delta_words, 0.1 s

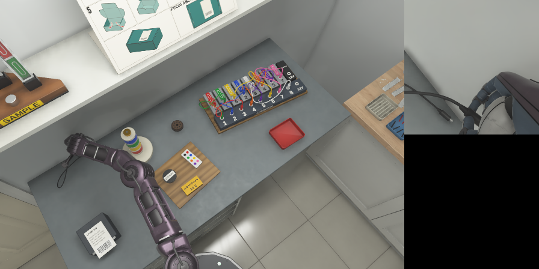R -535 1129 459, 0 100 0, -74 0 67, 2, tips 15 28 90, 16 47 91, 6 38 52, -9 36 47, -18 36 43. Base. Camera 1261, -2 91 42, 100 2 0

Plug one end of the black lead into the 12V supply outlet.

R up 23 close 2t501505498i501494497m500500500r500500500l500500500 B500500500
